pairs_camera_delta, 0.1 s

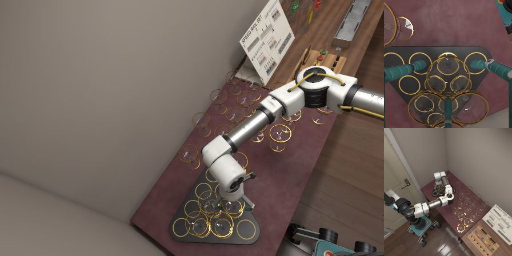R 158 275 897, 20 52 83, -7 86 -51, 94, tips 0 -53 200, 46 27 199, -46 27 200. Base. Camera 1069, -20 -51 -83

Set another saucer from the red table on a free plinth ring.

position x=+15 y=-27 z=-9 rotation rx=-0.1 ry=+0.0 rz=+0.0 grip=-1 index index_x=+1 index_y=+0 index_z=+0 middle middle_x=+0 middle_y=+0 middle_z=+0 | base forward=+0 left=+0 turn_left=+0.0
